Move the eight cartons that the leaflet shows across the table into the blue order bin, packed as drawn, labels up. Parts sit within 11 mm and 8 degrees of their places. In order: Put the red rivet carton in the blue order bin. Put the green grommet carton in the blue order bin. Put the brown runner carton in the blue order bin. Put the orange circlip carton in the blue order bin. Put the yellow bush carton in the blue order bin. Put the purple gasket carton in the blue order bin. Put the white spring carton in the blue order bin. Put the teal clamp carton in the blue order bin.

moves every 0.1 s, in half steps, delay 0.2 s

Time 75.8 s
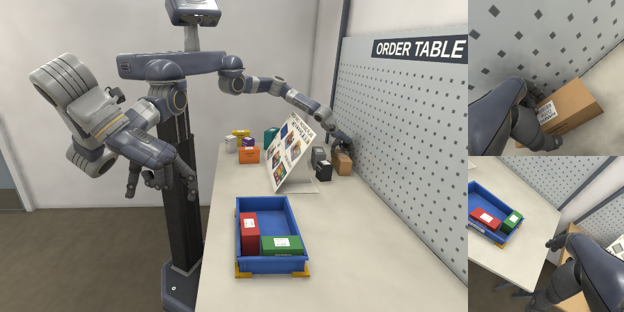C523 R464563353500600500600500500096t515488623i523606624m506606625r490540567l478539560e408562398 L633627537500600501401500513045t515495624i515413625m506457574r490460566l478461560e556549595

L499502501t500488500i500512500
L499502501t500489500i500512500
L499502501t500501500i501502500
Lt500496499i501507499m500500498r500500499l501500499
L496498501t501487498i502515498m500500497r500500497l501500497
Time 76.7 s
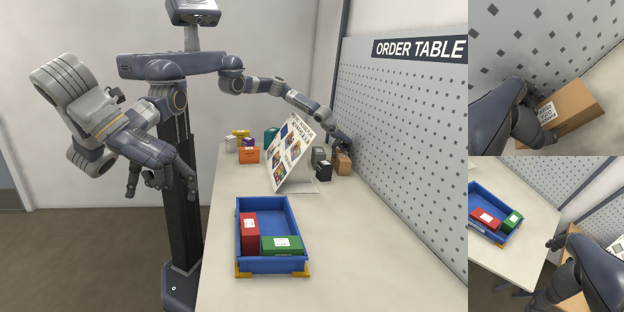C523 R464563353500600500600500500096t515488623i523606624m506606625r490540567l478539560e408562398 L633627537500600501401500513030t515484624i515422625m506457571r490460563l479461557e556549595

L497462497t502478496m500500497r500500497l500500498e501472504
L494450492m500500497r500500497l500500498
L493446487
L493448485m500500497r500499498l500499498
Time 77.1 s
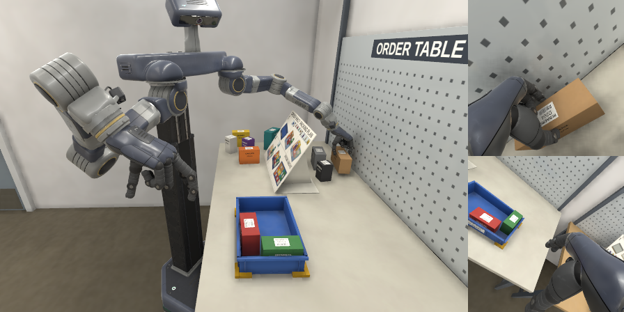C523 R464563353500600500600500500096t515488623i523606624m506606625r490540567l478539560e408562398 L632622537500600501401500513031t515485624i515423625m506457567r490460560l479461554e556546596

L493458485
L493470487500498500500
L494484492t501477496m500499499r499499499l500499499
L497492497
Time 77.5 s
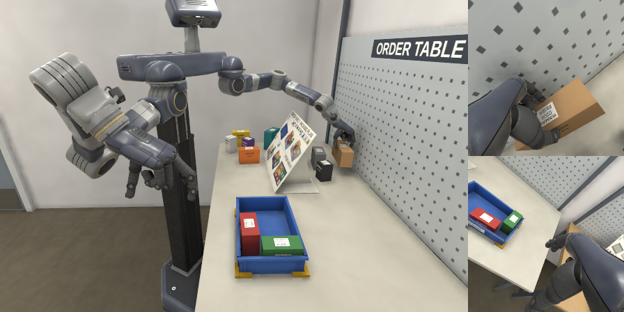C523 R464563353500600500600500500096t515488623i523606624m506606625r490540567l478539560e408562398 L631613533500600501401500513031t515485624i515423625m506456564r491459557l479460552e556541596

hold
Lr500498499l500499499
L497492503
L496476499e501484499
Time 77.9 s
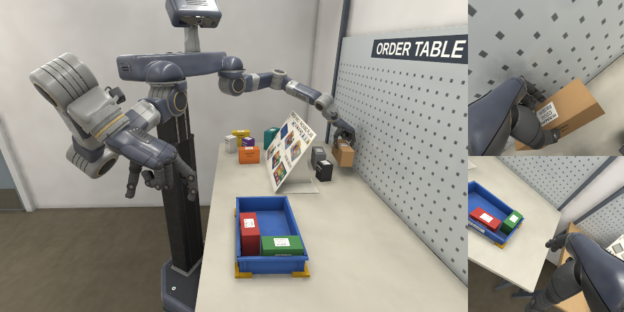C523 R464563353500600500600500500096t515488623i523606624m506606625r490540567l478539560e408562398 L631612532500600501401500512031t515485624i515423626m506456563r490459557l478459551e557540596

L494456492e503474494
L487444473e507470490
L478440451e515468476
L467448422500498500500e527474459
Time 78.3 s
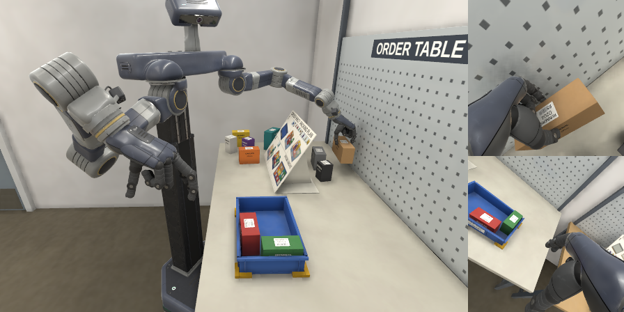C523 R464563353500600500600500500096t515488623i523606624m506606625r490540567l478539560e408562398 L630606531500600501401500512031t515485624i514423626m506456563r490457556l478458550e557537596

L460460401e535478442
L457476387500498500500e539486429
L452492383500498500500e542500412
L452498383500498500500e537502405
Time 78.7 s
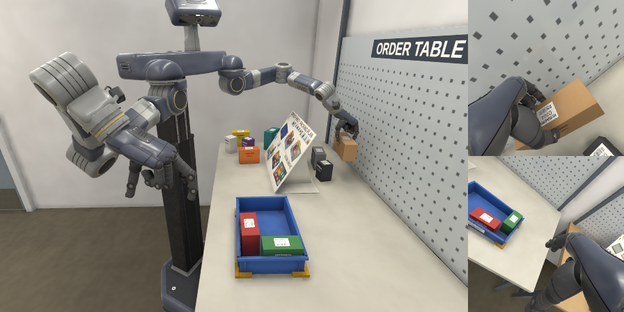C523 R464563353500600500600500500096t515488623i523606624m506606625r490540567l478539560e408562398 L623597512500600501401500511031t515485624i514423626m506456563r490457556l478458550e562531588

L452502383500496500500e532502396
L452504383e525508392
L451504384499498499500e516512390
L448504387e506510388
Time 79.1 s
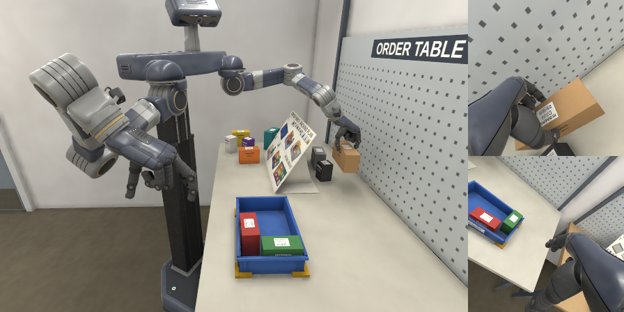C523 R464563353500600500600500500096t515488623i523606624m506606625r490540567l478539560e408562398 L613597485500600501400500509031t515485624i515423626m506456563r490457556l478458550e570531567

L445504387500498500500e498514385
L440502390500496500500e488514384
L435504394e478512386
L427504400500498500500e468514390
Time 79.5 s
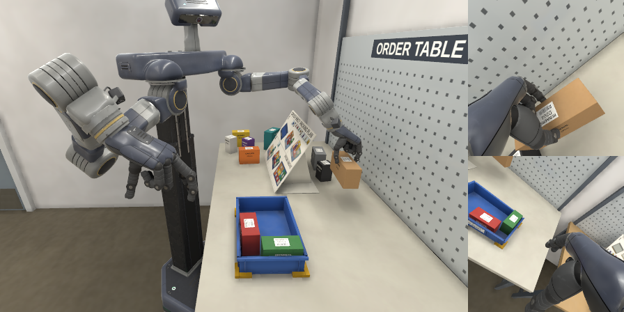C523 R464563352500600500600500500096t515488623i523606624m506606625r490540567l478539560e408562398 L602599459500600501400500507031t515485624i515423626m506456563r490457556l478458550e572534543

L420502405499498499500e459510393
L407504417499498499500e455510406
L398502433499496499500e453508417
L385502457e457504432
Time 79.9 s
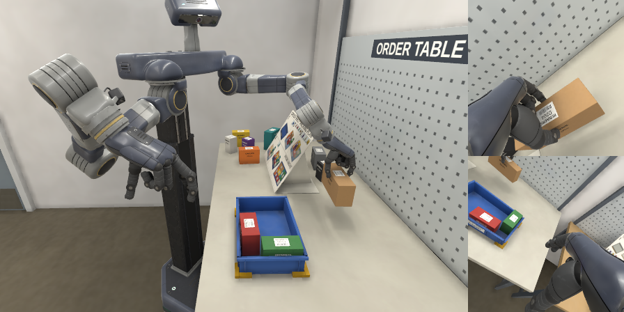C523 R464563352500600500600500500096t515488623i523606624m506606625r490540567l478539560e408562398 L585601436500600501400500505031t515485624i515423626m506456563r490457556l478458550e565537518

L378502478500498500500t500478496e461506448
L381504495e467506459
L390506504500498500500e467508462
L407506504e469510466
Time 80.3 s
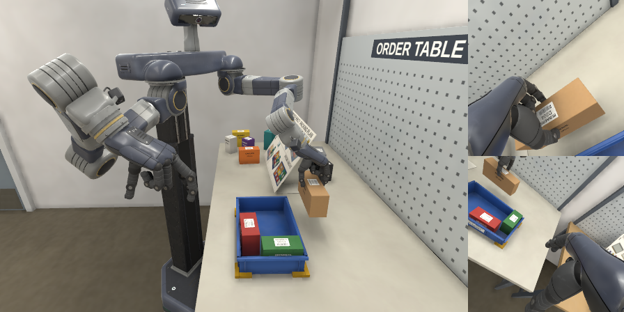C523 R464563352500600500600500500096t515488623i523606624m506606625r490540567l478539560e408562398 L559603427501600501400501503031t515485624i515423626m506456563r490457556l478458550e556538503

L425508502e471514472
L449512503e477512478
L470514504e484508485
L486508506e491506492
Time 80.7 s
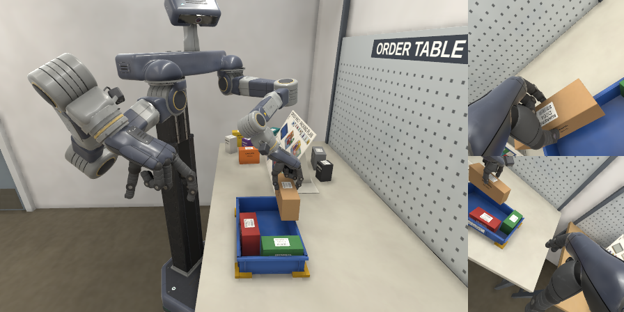C523 R464563352500600500600500500096t515488623i523606624m506606625r490540567l478539560e408562398 L540606427501600501400501502031t514485624i515423626m506456563r490457556l478458550e549541496

Le496502496
hold
hold
hold
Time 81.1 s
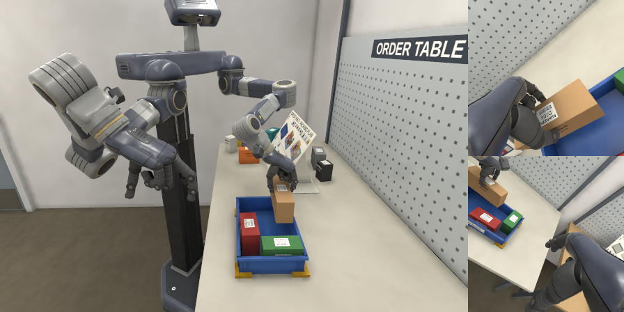C523 R464563352500600500600500500096t515488623i523606624m506606625r490540567l478539560e408562398 L537608428501600501400501502031t514485624i515423626m506456563r490457556l478458550e548542495

hold
hold
L499494504
hold
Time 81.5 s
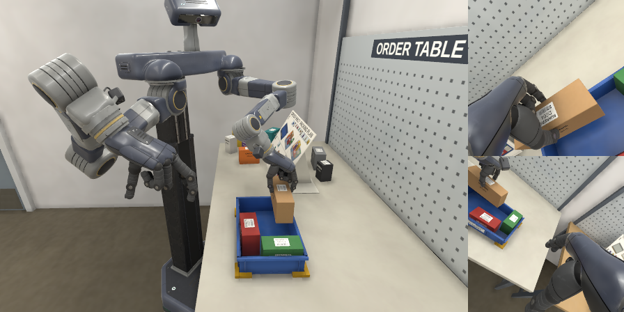C523 R464563352500600500600500500096t515488623i523606624m506606625r490540567l478539560e408562398 L537608427501600501400501502031t514485624i515423626m506456563r490457556l478458550e548542495

L499494504500498500500
hold
hold
L501504501499498501500t502477496
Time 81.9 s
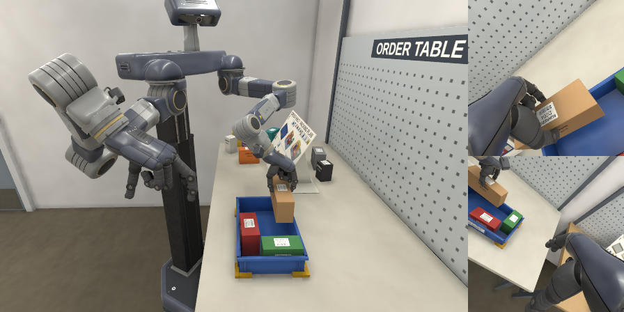C523 R464563352500600500600500500096t515488623i523606624m506606625r490540567l478539560e408562398 L537607428501600501400501501031t514485624i515423626m506456563r490457556l478458550e548542495

L501510501496494501500
L501514501
L500518503
L499526504
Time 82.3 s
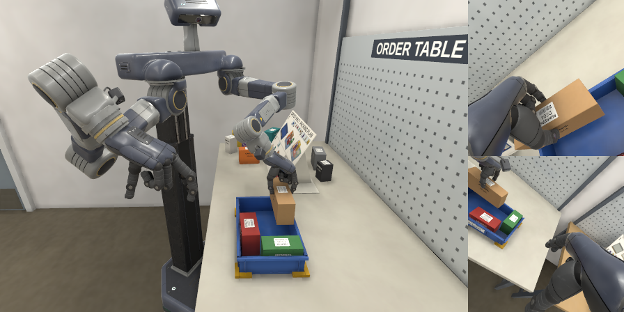C523 R464563352500600500600500500096t515488623i523606624m506606625r490540567l478539560e408562398 L538610427500600499400500498031t514485624i515423626m506456563r490457556l478458550e547543495

L497530503e493514496
L499534501e491514494
L500536503e491516494
L499532504
